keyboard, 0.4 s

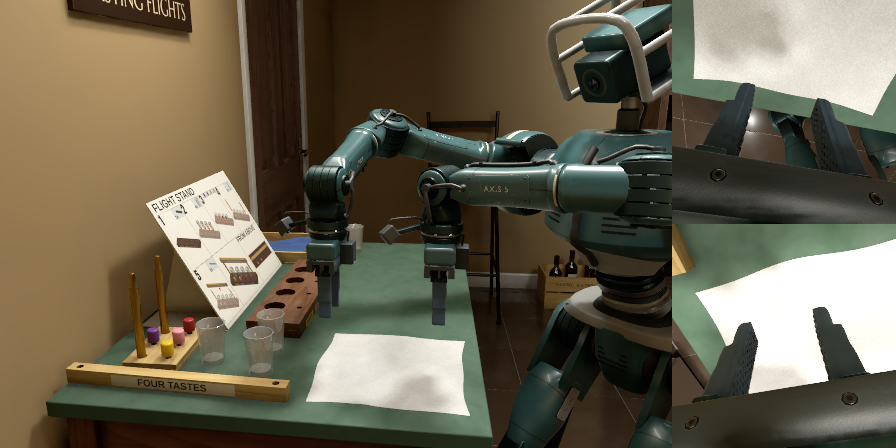R -21 371 901, -1 100 -4, 22 4 97, 46. L 161 371 862, -1 100 -4, 21 4 98, 46. Base. Camera 488, -1 25 97, 100 3 0

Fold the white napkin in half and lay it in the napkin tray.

R> d2 f2 w2 i2 q1 L> d3 f3 w7 i1 q1 l1
